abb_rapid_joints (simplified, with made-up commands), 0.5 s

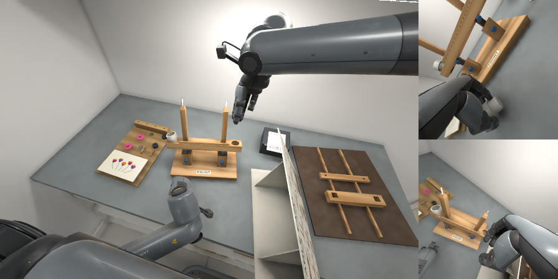R joints 112 42 -96 101 107 -66 76, 522 59 336, -46 8 -88, 89 6 -46, 25, tips 17 26 124, 25 67 125, 6 67 125, -13 40 67. L joints -17 31 -44 122 -31 -86 55, 360 216 33, -11 35 -93, -97 -24 2, 34, tips 17 -20 124, 26 -71 125, 6 -70 125, -14 -43 56. Torso joints 692. Base. Head 17 49. Camera 125 23 684, 63 19 -75, 29 -96 0
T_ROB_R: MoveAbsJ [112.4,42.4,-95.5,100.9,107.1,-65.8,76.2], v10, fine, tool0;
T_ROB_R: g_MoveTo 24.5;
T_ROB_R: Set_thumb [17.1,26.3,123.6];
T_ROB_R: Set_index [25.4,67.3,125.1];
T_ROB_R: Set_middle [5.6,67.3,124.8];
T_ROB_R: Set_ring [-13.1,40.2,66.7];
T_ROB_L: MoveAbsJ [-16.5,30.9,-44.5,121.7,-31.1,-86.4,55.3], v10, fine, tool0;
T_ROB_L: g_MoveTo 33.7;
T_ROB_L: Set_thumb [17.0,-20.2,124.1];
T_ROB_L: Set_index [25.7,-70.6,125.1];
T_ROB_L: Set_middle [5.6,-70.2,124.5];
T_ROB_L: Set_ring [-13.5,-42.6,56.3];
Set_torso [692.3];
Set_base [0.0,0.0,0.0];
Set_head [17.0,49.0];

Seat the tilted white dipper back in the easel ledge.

T_ROB_R: MoveAbsJ [112.4,42.2,-95.5,100.7,107.2,-65.8,76.1], v10, fine, tool0;
T_ROB_R: Set_thumb [17.2,26.1,123.7];
T_ROB_R: Set_index [25.7,66.7,124.6];
T_ROB_R: Set_middle [5.6,67.1,124.8];
T_ROB_R: Set_ring [-13.3,40.2,66.1];
T_ROB_L: MoveAbsJ [-16.4,30.6,-44.5,119.8,-31.6,-85.0,56.6], v20, fine, tool0;
T_ROB_L: g_MoveTo 18.9;
T_ROB_L: Set_thumb [16.9,-32.2,122.1];
T_ROB_L: Set_index [25.2,-64.5,123.7];
T_ROB_L: Set_middle [5.6,-66.2,123.5];
T_ROB_L: Set_ring [-13.4,-42.4,56.6];
